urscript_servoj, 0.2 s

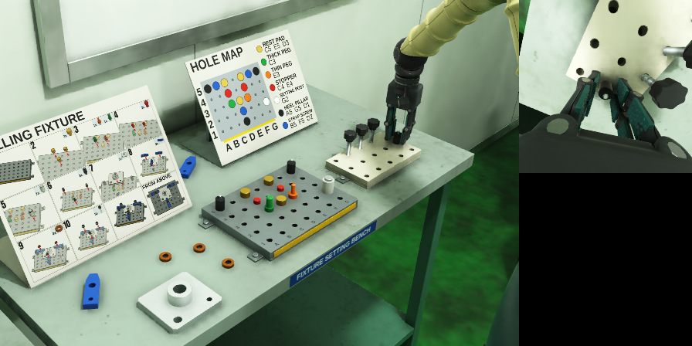R joints 157 25 -48 101 2 -46 -135, 489 -767 54, 1 0 -100, 99 -16 1, 30. Torso joints 480. Camera 290 883 913, 29 -80 -53, -93 -36 3
servoj([2.7487, 0.4382, -0.8387, 1.7589, 0.0373, -0.7990, -2.3593])
rq_move(187)
set_torso([0.480])

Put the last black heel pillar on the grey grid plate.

rq_move(255)
